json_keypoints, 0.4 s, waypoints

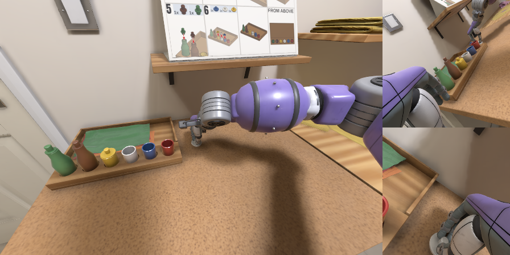R 586 -162 29, 6 -1 -100, 99 -9 6, 6, tips 15 34 124, 24 55 125, 6 56 125, -10 40 59. L 414 389 98, 24 -24 -94, -66 67 -34, 51, tips 15 -14 124, 21 -80 125, 4 -80 125, -13 -81 122. Base. Head -17 36. Camera 214 -26 371, 77 -24 -59, -29 -96 0
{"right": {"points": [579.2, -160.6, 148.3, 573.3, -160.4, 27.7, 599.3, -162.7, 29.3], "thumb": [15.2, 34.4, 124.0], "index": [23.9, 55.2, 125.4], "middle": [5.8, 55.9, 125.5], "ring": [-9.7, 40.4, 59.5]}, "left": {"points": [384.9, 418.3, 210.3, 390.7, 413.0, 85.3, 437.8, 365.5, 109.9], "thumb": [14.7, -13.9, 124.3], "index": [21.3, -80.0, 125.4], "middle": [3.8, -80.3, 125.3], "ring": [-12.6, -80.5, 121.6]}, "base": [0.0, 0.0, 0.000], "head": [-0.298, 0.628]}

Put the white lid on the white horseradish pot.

{"right": {"points": [579.4, -159.6, 172.7, 575.6, -159.3, 52.3, 595.5, -160.9, 53.3], "thumb": [16.0, 42.2, 122.0], "index": [22.9, 51.5, 124.4], "middle": [5.6, 51.1, 123.5], "ring": [-9.7, 42.1, 55.9]}, "left": {"points": [385.2, 418.3, 210.1, 391.0, 412.9, 85.2, 438.0, 365.4, 109.7], "thumb": [14.8, -13.9, 124.3], "index": [21.2, -79.4, 125.4], "middle": [3.8, -79.5, 125.3], "ring": [-12.6, -79.9, 121.7]}}
